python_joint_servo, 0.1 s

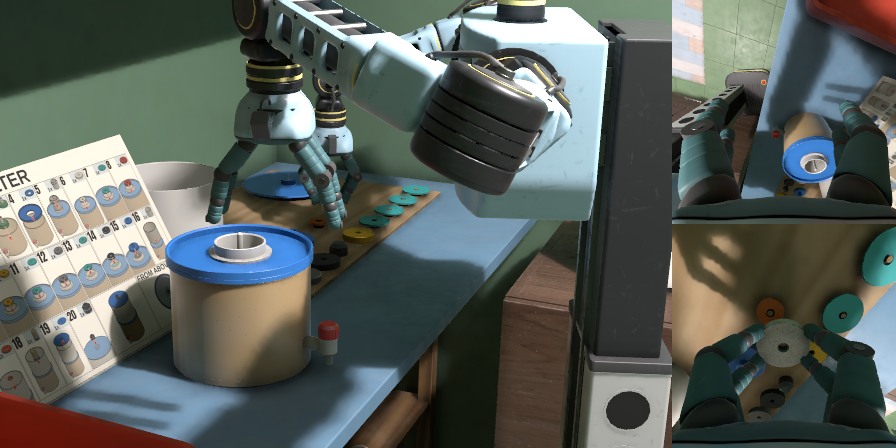R joints 77 101 -97 107 -94 71 -3, 336 -509 80, 0 -1 -100, -98 -17 1, 37, tips 19 -27 130, 19 27 131, -19 26 131, -19 -29 131. L joints 136 80 -113 132 -69 102 49, 329 283 297, 0 0 -100, 100 -5 0, 112, tips 18 66 131, 19 -66 131, -19 -66 131, -19 66 131. Torso joints 771. Base. Camera 182 1366 640, 7 -95 -31, -100 -8 1
right.servo_j([1.350, 1.756, -1.685, 1.861, -1.640, 1.246, -0.058])
right.gripper.move(0.037)
right.move_thumb(0.019, -0.027, 0.130)
right.move_index(0.019, 0.027, 0.131)
right.move_middle(-0.019, 0.026, 0.131)
right.move_ring(-0.019, -0.029, 0.131)
left.servo_j([2.382, 1.403, -1.967, 2.303, -1.198, 1.783, 0.861])
left.gripper.move(0.112)
left.move_thumb(0.018, 0.066, 0.131)
left.move_index(0.019, -0.066, 0.131)
left.move_middle(-0.019, -0.066, 0.131)
left.move_ring(-0.019, 0.066, 0.131)
torso.move(0.771)
base.move(0.000, 0.000, 0.000)

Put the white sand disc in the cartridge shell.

right.servo_j([1.390, 1.704, -1.658, 2.045, -1.674, 1.331, 0.179])
right.gripper.move(0.022)
right.move_thumb(0.019, -0.021, 0.129)
right.move_index(0.019, 0.014, 0.128)
right.move_middle(-0.019, 0.015, 0.128)
right.move_ring(-0.019, -0.015, 0.128)
left.servo_j([2.381, 1.405, -1.968, 2.306, -1.200, 1.781, 0.861])
left.move_index(0.019, -0.067, 0.131)
left.move_ring(-0.019, 0.066, 0.132)
